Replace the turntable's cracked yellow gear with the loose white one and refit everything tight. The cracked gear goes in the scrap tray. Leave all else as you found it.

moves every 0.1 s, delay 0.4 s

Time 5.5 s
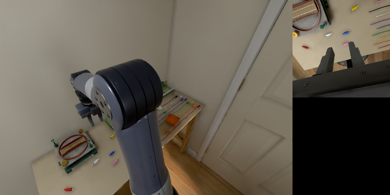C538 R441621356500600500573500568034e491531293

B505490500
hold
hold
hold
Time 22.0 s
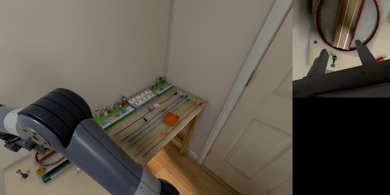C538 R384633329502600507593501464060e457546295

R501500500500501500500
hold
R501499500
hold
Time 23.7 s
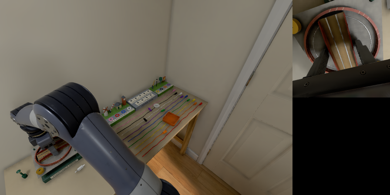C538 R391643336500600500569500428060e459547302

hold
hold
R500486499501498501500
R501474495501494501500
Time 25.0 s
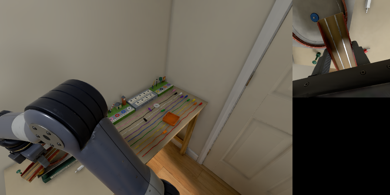C538 R396633312500600501595501468046e468538290

R510516450499471500500
R510522451499470500500
R510527455499471500500
R508534466500473500500
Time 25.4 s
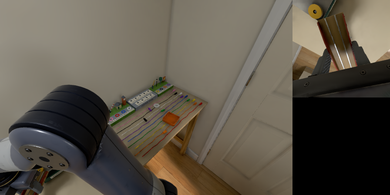C538 R400637289500600501599500514046e472536281

R505538477500476500500
R502530490499487500500
R502520498499496500516
R501509501
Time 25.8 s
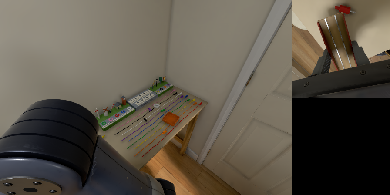C538 R403648268500600501583500555046e470536274

hold
hold
hold
hold
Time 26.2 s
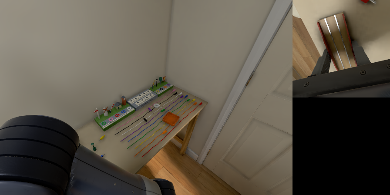C538 R404660264501600500572499569051e463540271

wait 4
R500487501
R500474501500501500469
R500469504500509500500
R498472510500519500500
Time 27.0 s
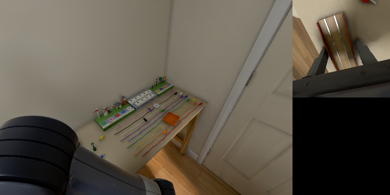C538 R404660264500600500572500569062e462541271

R495478520500532500500
R492482529500542500500
R491486533500546500500
R491488535500547500500
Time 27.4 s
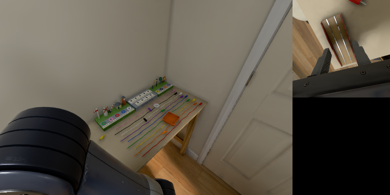C538 R404650265500600500579500562043e468538272

R491490535500546500500
R491491536500547500500
R491492535500547500500
R490491536500547501500
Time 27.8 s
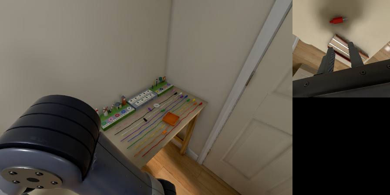C538 R400642278500600500600500503031e470536276

R491492536500547500500
R491493535500546500500
R492494532501542500500
R494495527501535500500
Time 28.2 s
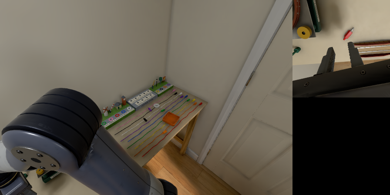C538 R396639294500600500577500436031e468537282

R497496516500521500500
R499498505
hold
hold
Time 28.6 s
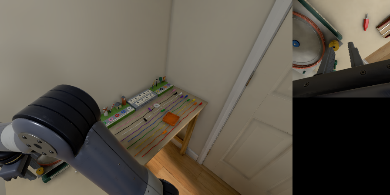C538 R392636308500600500521500402031e465540288

hold
hold
R500507501
R499513503
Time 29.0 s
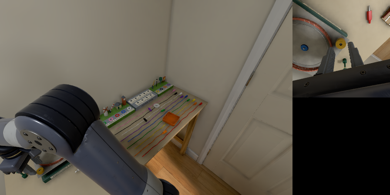C538 R391635311500600500509500400031e464540289

R500514503
R501510501
R501506500
hold
hold
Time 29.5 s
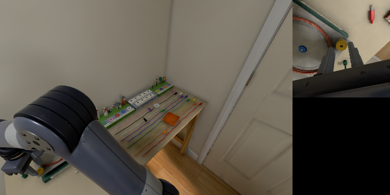C538 R390639311500600500510500400031e463541290

R501499500500501501483
hold
R501499500500500500500
hold
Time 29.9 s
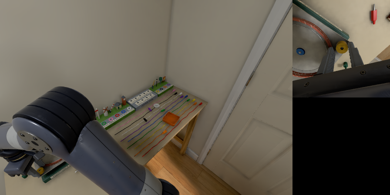C538 R390642311500600500510500400031e461542290

hold
hold
R501499502501475500500
R501499502501451500500
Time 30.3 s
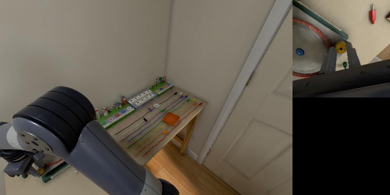C538 R390642311500600500509500400024e462542290

R501499502501441500500
R501499502501441501500
R501499502501442501500
R500499502501441500500
R500499503501441500500
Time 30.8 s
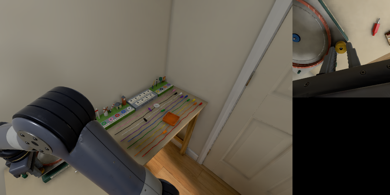C538 R391642311500600500553500415024e461542290

R500499503501440501500
R500499503501440501500
R500499503501441501500
R499499503501441501500
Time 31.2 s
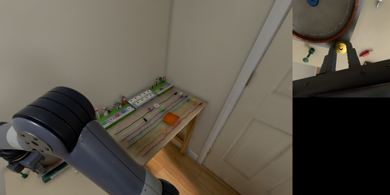C538 R391642311501600500599499487024e461542290

R499499502501441501500
R499499502501442502500
R499499502501442502500
R499499502501441501500
